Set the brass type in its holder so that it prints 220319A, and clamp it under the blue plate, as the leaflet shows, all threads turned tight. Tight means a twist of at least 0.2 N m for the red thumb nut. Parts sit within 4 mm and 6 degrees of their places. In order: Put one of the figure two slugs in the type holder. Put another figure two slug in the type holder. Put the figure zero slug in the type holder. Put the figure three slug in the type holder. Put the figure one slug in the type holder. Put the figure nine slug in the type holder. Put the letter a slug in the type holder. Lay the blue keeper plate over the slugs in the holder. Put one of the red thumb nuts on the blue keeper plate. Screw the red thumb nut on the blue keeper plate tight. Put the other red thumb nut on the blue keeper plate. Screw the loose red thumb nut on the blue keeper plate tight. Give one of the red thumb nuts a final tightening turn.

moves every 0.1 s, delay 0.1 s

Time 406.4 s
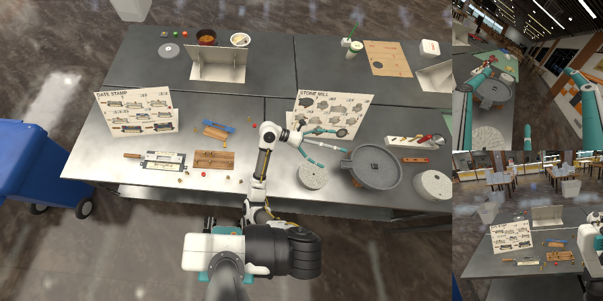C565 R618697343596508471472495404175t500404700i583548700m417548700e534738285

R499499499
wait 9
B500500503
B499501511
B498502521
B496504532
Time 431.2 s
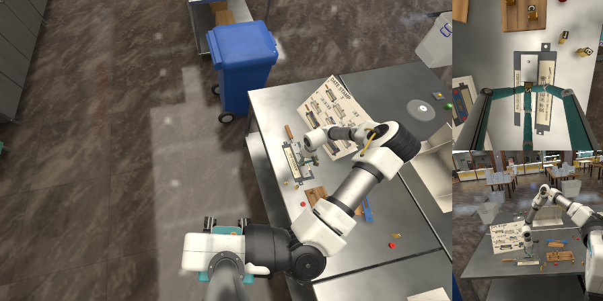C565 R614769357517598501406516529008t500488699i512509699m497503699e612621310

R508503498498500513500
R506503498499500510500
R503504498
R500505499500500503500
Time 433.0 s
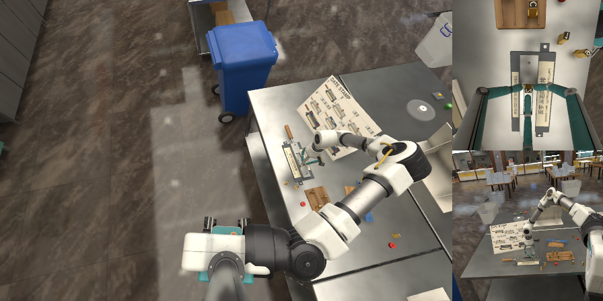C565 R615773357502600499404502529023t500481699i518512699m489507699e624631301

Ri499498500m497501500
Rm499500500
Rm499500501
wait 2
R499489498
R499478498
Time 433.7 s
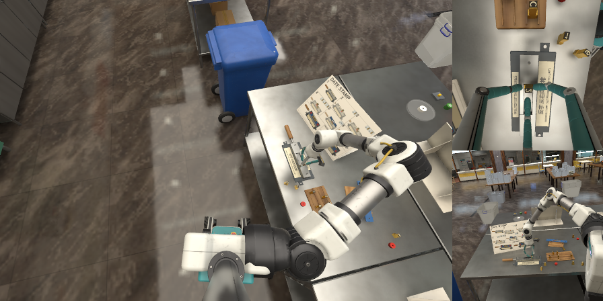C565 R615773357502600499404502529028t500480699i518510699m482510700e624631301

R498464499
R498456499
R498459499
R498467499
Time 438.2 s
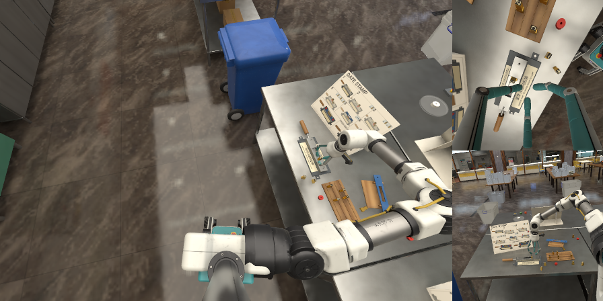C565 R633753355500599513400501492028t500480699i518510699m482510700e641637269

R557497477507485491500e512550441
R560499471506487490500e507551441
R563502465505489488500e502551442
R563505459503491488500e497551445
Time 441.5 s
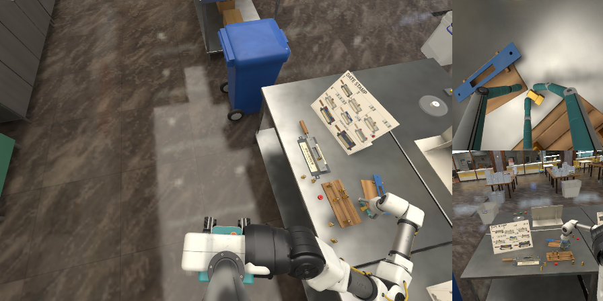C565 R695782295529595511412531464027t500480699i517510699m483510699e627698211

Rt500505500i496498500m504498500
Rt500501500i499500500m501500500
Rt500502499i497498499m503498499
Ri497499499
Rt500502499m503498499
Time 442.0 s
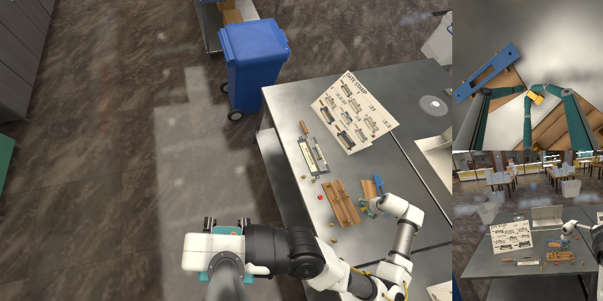C565 R695783294529595511411531465017t500486699i513507699m486507699e627699211

Rt500501500
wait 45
R498499501
hold
hold
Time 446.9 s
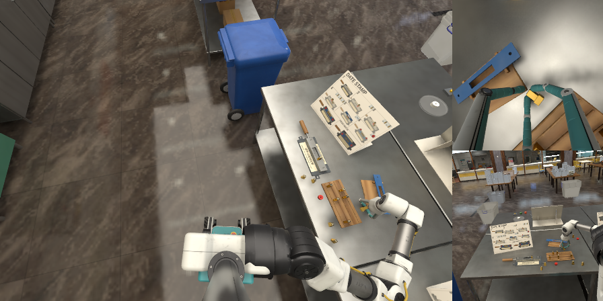C565 R695783295529595511411531465016t500487698i513507699m487507699e627699211

hold
hold
R497492499
R496485498500500499500
R493480497501500496500
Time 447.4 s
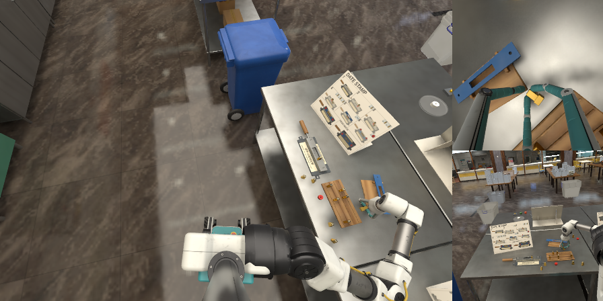C565 R695783295529595511411531465016t500487698i513507699m487507699e627699211

R490480496503500492500
R489486496506500485500
R489491496509500478500
R489496496511500473500
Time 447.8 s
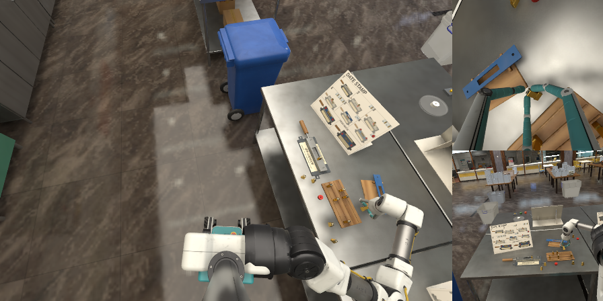C565 R693777294535593513414538466016t500487698i513507699m487506699e624698205

R489497496512500471500
R490497497511499473500
R492497499509499478500
R495497500506499485500
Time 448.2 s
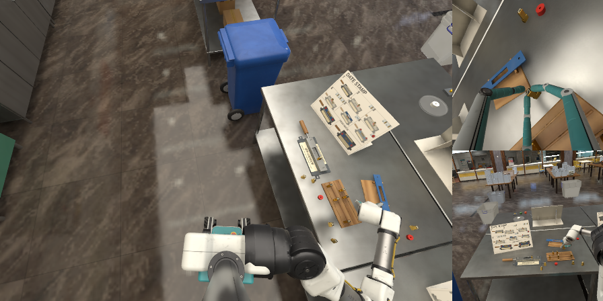C565 R692776293560577523429564472016t500487698i513507699m487507699e612705195

hold
hold
hold
hold
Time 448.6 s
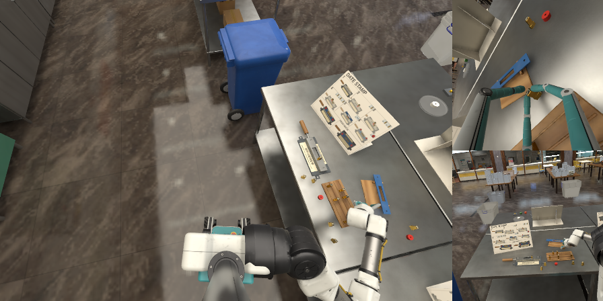C565 R692775294569567527438574475016t500487698i513507699m487507699e606710192

hold
hold
hold
hold
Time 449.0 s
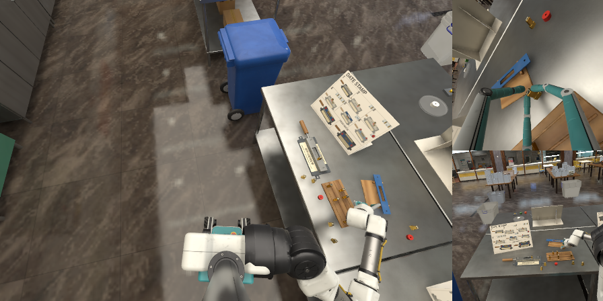C565 R692775294569567527438574475016t500487698i513507699m487507699e606710192

Re506495501
hold
hold
hold
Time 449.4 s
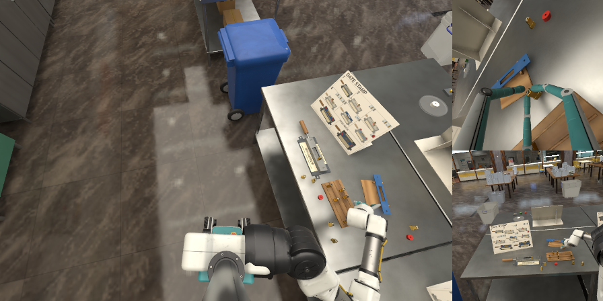C565 R692775294569567527438574475016t500487698i513507699m487507699e607709192

hold
R499499500
R499501500
R499502500
R499503500500500501500
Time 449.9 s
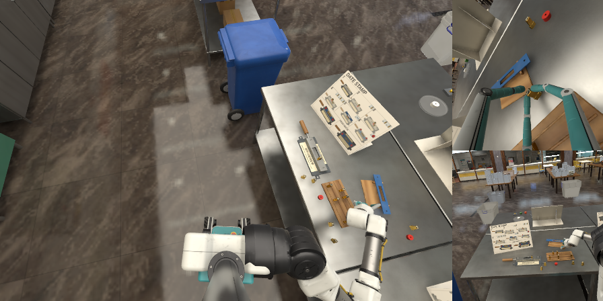C565 R692775294569567527438574475016t500487698i513507699m487507699e607709192

R498501500499500503500
R497500500498500505500
R497499500498500506500
R496499499498500507500
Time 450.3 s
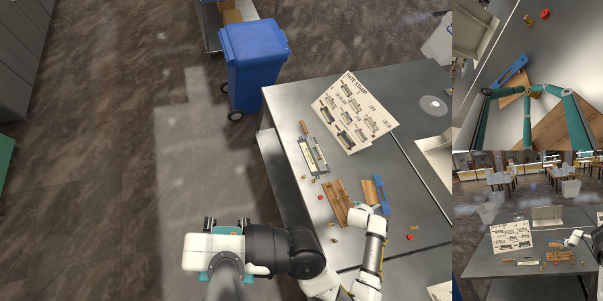C565 R692776294568569527436573474016t500487698i513507699m487507699e608708192

R496498499498500507500e514488504
R496498499498500506500
hold
R498499500499500502500
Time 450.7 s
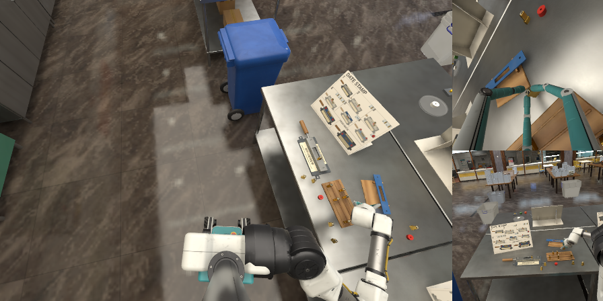C565 R691776293563574525431567473016t500487698i513507699m487506699e611705193

Rt500498500i499500500m501501500
Rt500494501i503502501m497503501
Rt500492501i505504501m495504501
hold
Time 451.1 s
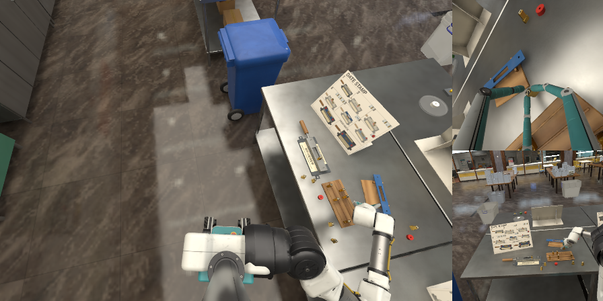C565 R691776293561575524430566472019t500484699i514507699m486507699e612704193

Ri503502500
hold
hold
R498489500t500499500i501500500m499501500
R499481500499500502500
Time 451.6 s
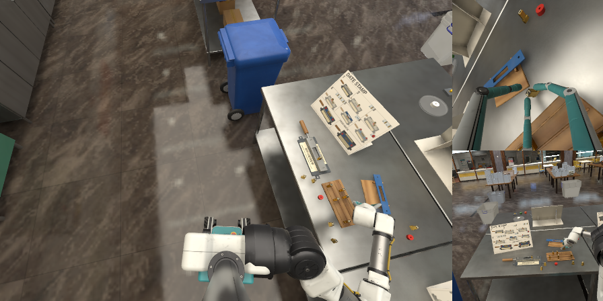C565 R691776293561575524430566472030t500479700i518511700m482510700e612704193

R502475501495501512500
R506475502491501523500
R509478504487501534500
R511481507485501540500
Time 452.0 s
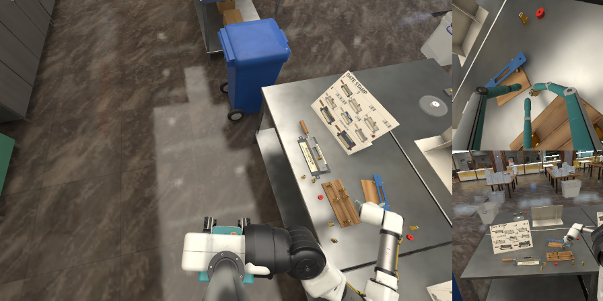C565 R691771293554581521424558471032t500478700i519511700m481511700e617699195

R511482508485501540500
R510485509486501537500
R507492506490501527500
R504498503494501518500
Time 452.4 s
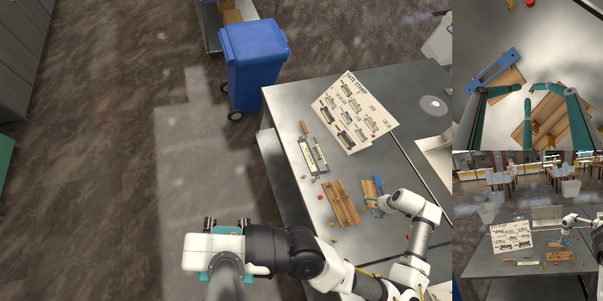C565 R692768293516599506408517466032t500478700i519511700m481511700e633688212

R501501500497501509500
hold
hold
hold
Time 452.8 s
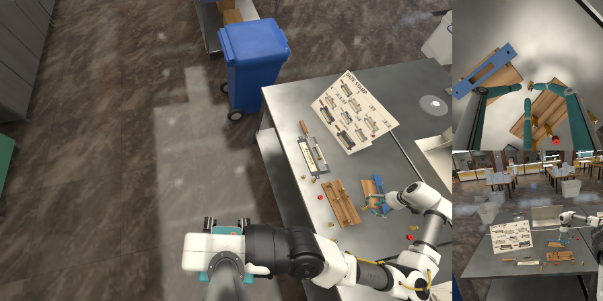C565 R692768294500600501406500466032t500478700i519511700m481511700e637685222

hold
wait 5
R498504498t500501500i499500500m501499500
R498510498499499500500
R498517498
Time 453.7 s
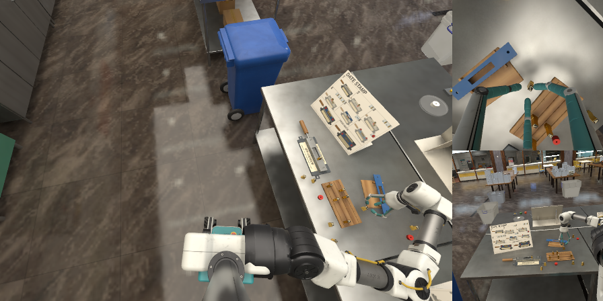C565 R692768294500600500406500466031t500478700i519511700m481511700e637685222

R498520498
R498518499500499500500
R498514498
R498508499
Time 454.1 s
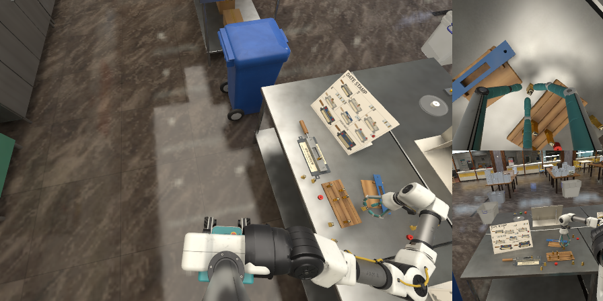C565 R692774293500600499406500465030t500479700i518511700m482510700e637686223

hold
hold
Rt500503500i497498500m503499500
Rt500505500i495497500m505497500
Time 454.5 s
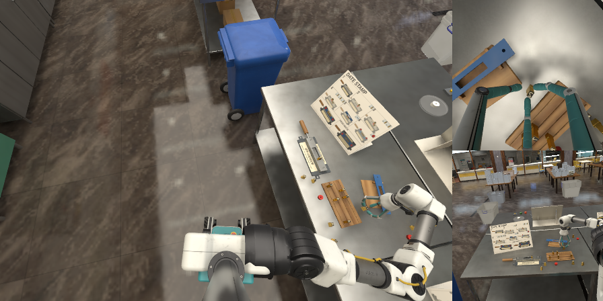C565 R692777293500600500406500465030t500479700i518511700m482510700e636687223

Rt500505500
Rt500505500i495497500m505497500
Rt500505500i495497500m505497500
Rt500505500i499500500m501500500
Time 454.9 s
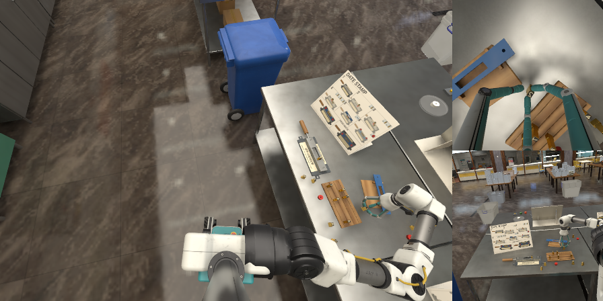C565 R692777293500600500406500465018t500485699i514508700m486508700e636687223

Rt500505500
Rt500505500
Rt500505500m501500499
Rt500505500
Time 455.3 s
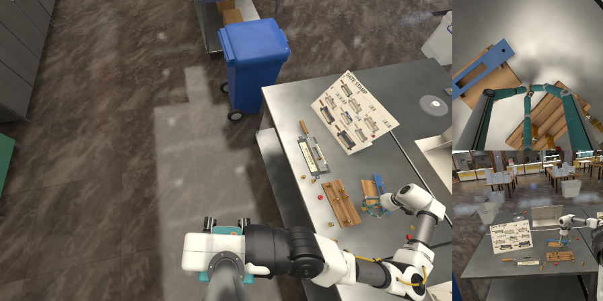C565 R692777293500600500406500465014t500491699i513508700m486508700e636687223

Rt500501500i497498499m504498499
Rt500504498i491495497m509495497
Rt500505497i489494496m511494496
hold
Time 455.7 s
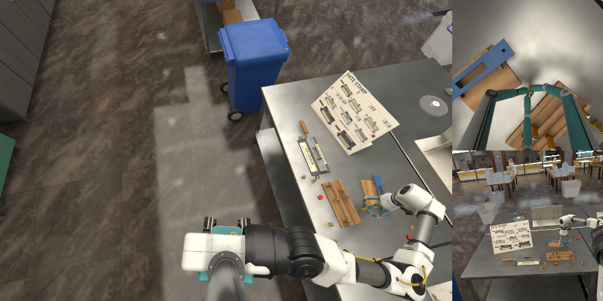C565 R692777293500600500406500465010t500495699i513507700m487507700e636687223

hold
Rt500502499i492497497m508497497
hold
hold
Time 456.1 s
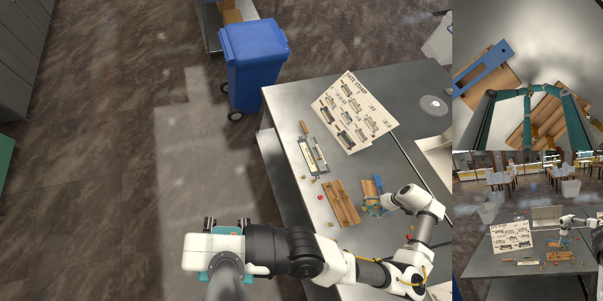C565 R692777293500600500406500465008t500496698i512506699m487506699e636687223

R498487499
R497476500501498499500
R491460508508493498500
R483451516516487496500
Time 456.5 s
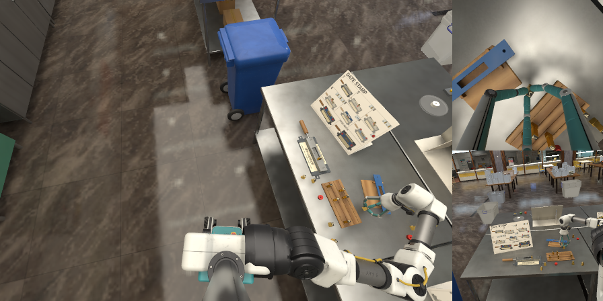C565 R691776293500600500406500465008t500496698i512506699m487506699e636686223

R473457527527482494500t500504499i491497497m509497497
R466470535535478492500i490496497m511496497
R462484542540475492500t500505498i489495496m512496496
R460492548541473492500
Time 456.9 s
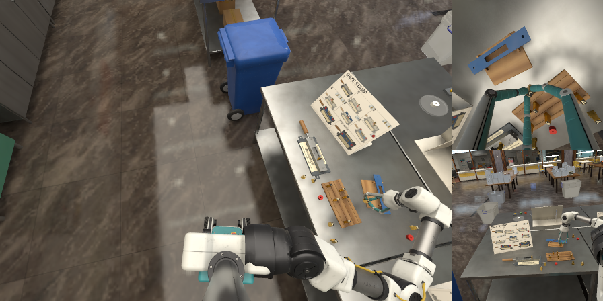C565 R685762302504597523414515451008t500496698i512506699m488506699e631691211

R458496556535470492500e464555500
R455497563527467490500i488496496m511495496e478543518
R453497569517465488500e496526533
R452496572508465486500t500504499
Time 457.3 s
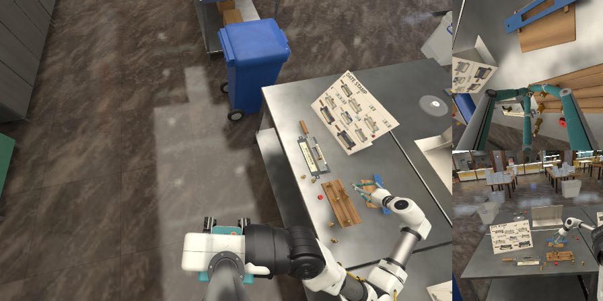C565 R673759321498581558434543438008t500496698i512506699m488506699e619707208

R451494573496465484500
R452493570486468482500
R460493558481474482500
R470494544479481483500
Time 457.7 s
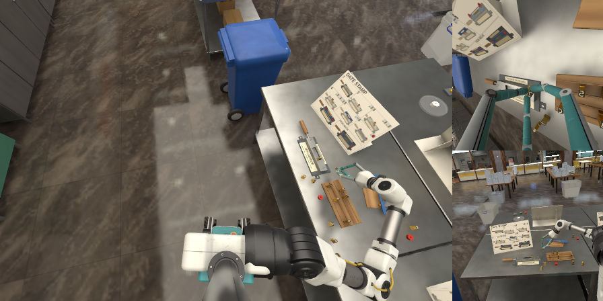C565 R659759341489580559464553423008t500496698i512506699m488506699e627705222

R477494532480486485500e528459560
R481494526481489486500e518468560
R482495524482491487500e506486560
R482495524482492487500e497498562
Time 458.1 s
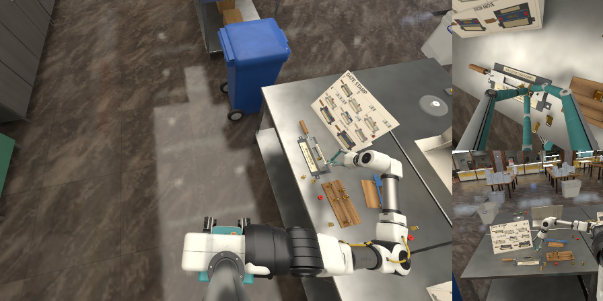C565 R649759356495593536494535407008t500496698i512506699m488506699e637691241

R482496525482492487500
R481495527483492487500
R480500529482491487500
R477512531481489486500
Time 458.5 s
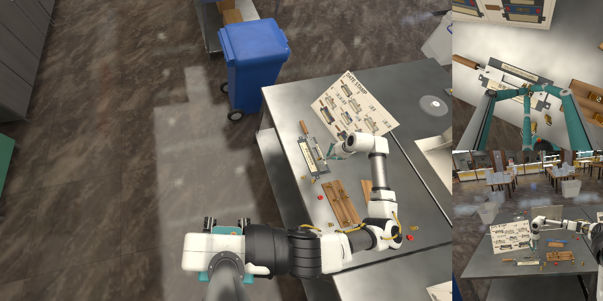C565 R645759362505598516506516401008t500496698i512506699m488506699e636692260

R478521529483489488500
R484523520489491491500
R491518510
R497513501m512497497
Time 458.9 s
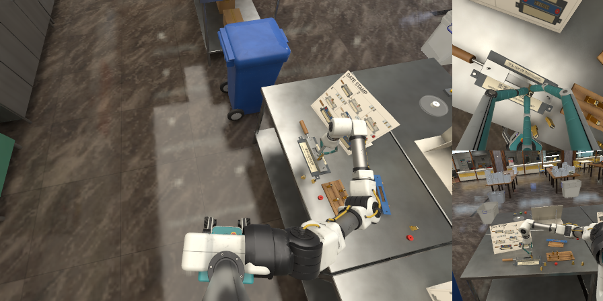C565 R640764369517599499517496402008t500496698i512506699m488505699e628696279

hold
hold
Ri487498496
hold
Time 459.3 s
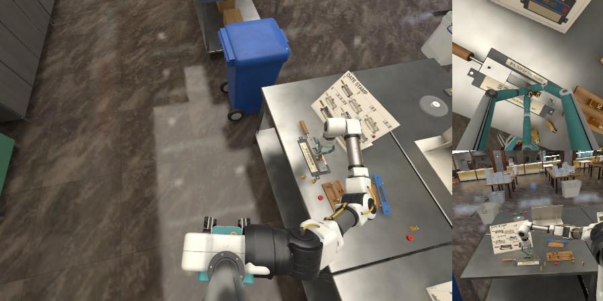C565 R639768370519598498519494402007t500496698i513505699m488505699e627697281

Rt500503499
Rm512497496
hold
hold
hold
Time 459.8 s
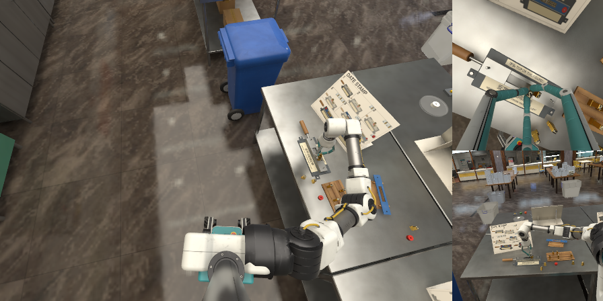C565 R639768370519598498519495402007t500496699i512505699m488505699e627697281

hold
R498498498502500499500
R498499496507498498500
R498499494513497498500i487498496m512498496
R498500492517496498500
R498500492516496498500
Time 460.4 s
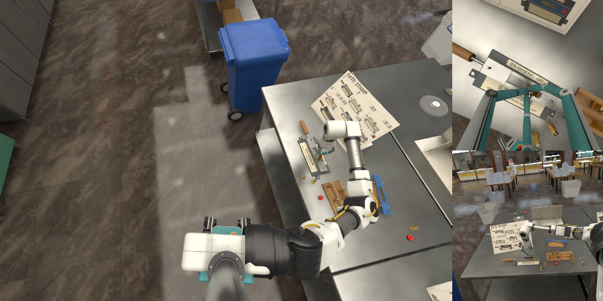C565 R639768370520598502520498402007t500496699i512505699m488505699e629697276

R497501495t500502499
R497501497
R497501499502500502500
R499500499500500505500m513498496
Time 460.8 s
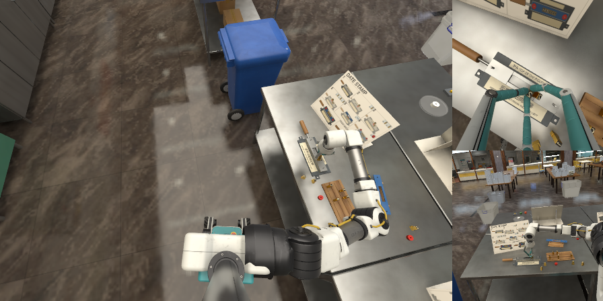C565 R639769370522596518524512404007t500496698i512506699m488505699e632696267

R503499499498500510500
R506500500497500513500
R507501499497500513500
R506503498498500510500
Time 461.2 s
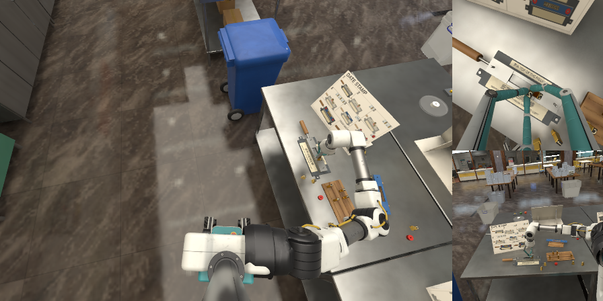C565 R639769370514598517523513404007t500496698i512506699m488505699e632696268

R503504498
R501505498500500503500
R499506498e496507501
R499498499500500500500i487497496e499501501
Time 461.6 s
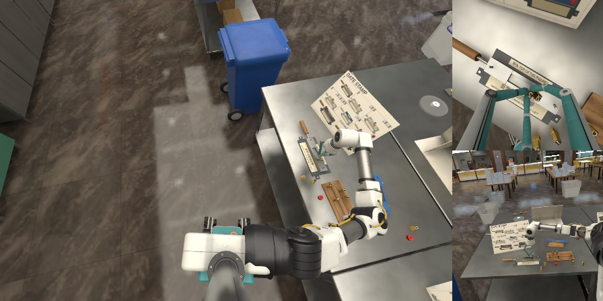C565 R640771369505599515522514403007t500496698i512505699m488505699e632697268

hold
Rt500502500
hold
Rm514499496
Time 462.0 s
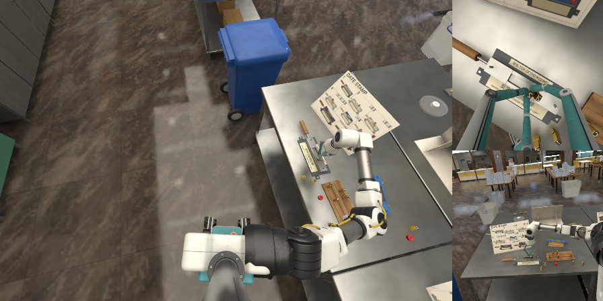C565 R640771369505599515522514403007t500496698i512505699m488504699e632697268

R499498498
R499497498
R498493499499500499500
R497490500496501497500
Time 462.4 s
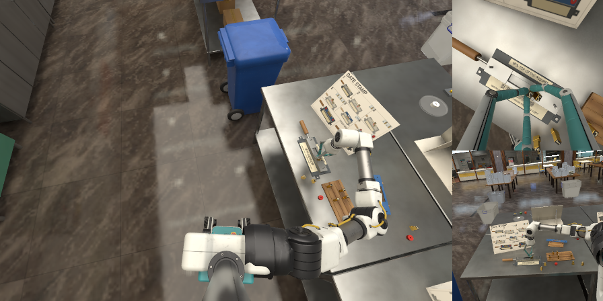C565 R640771369505599515522514403007t500496699i512505699m488505699e632697268

R495490503492502494500t500501499
R493492505488502491500
R492493506487502490500
R492494505488502490500
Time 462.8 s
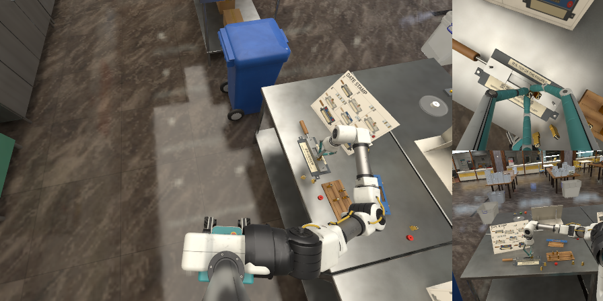C565 R640769370510599509521507402007t500496699i512505699m488505699e630696273

R495495503492502493500
hold
R499497500498501498500
R499498499499500499500
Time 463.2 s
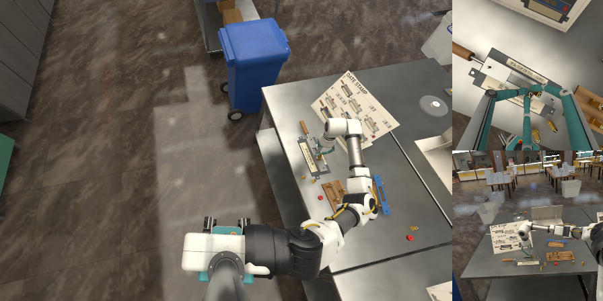C565 R639768370518598498519495402007t500496698i512505699m488505699e627696281

R498498499
hold
hold
hold
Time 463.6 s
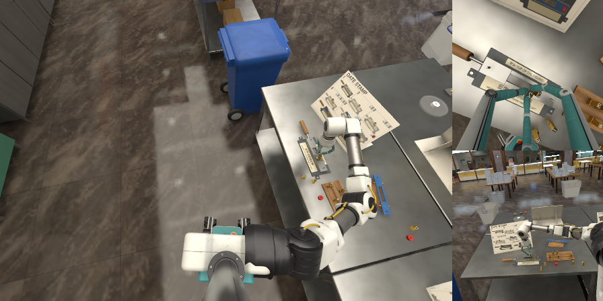C565 R639768370518598497519494402007t500496698i512505699m488505699e627696282

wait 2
R499499499502500500500
R499499497507498498500
R499500495512497497500
R499500492516496496500
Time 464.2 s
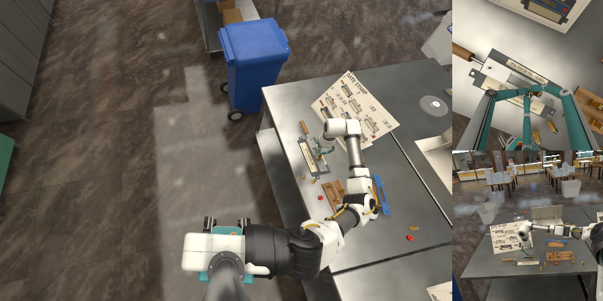C565 R639768370519598501520497402007t500496698i512505699m488505699e627696280

R500500492518496496500
R500500492519495496500
R498500493518495497500
R498501495513496498500
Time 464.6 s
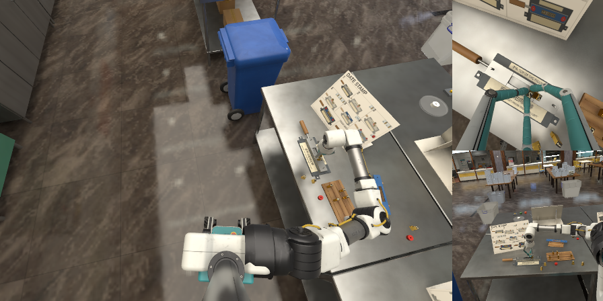C565 R640768370523596517524512404007t500496698i512505699m488505699e633695268

R497501497
R497501499503499501500
R498500499500500503500
R502500499498500508500
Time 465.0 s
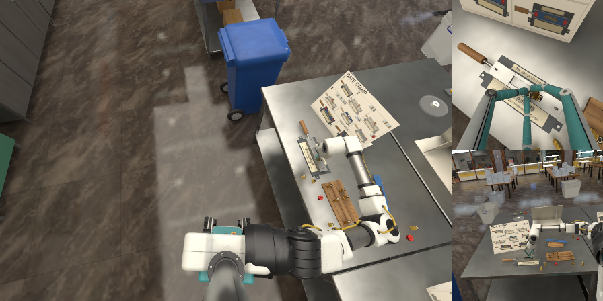C565 R639769370524593529527522406007t500496698i512505699m488505699e636692261

R505500500497500513500
R507501500498500513500
R506502499498500511500i487498496
R504503497499500507500
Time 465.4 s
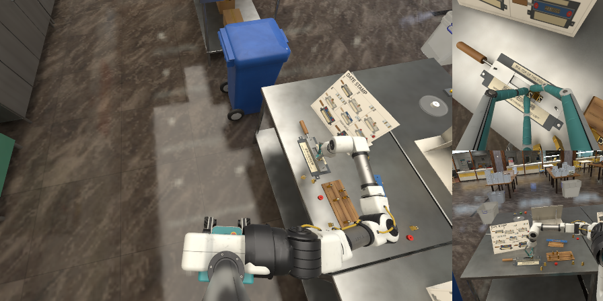C565 R640770370513596526524523406007t500496698i512505699m488505699e635693261

R502504497
R500505498
R499498499
hold
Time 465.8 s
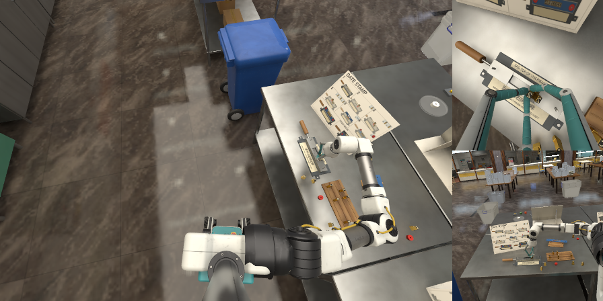C565 R641771370508596526523524406007t500496698i512505699m488504699e636693261

hold
hold
hold
hold
